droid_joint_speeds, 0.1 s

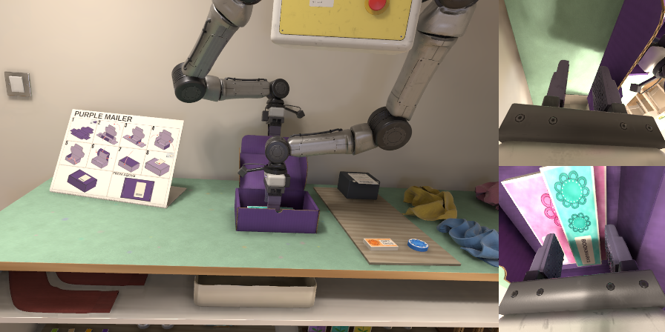R joints 19 -5 -105 78 20 -79 -7, 102 137 52, 0 -1 -100, 95 32 0, 56. L joints 20 40 -53 114 54 -97 -16, 324 188 215, -24 -7 -97, -92 -30 25, 34. Torso joints 752. Base. Camera -879 -10 466, 93 22 -29, 25 -97 7

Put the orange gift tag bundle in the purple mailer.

[0.09, 0.17, 0.13, 0.81, 0.09, -0.68, 0.29, 0.00, -0.01, 0.00, -0.01, 0.01, -0.01, 0.00, 0.01, 0.64, 0.000, 0.000, 0.000, 0.00]
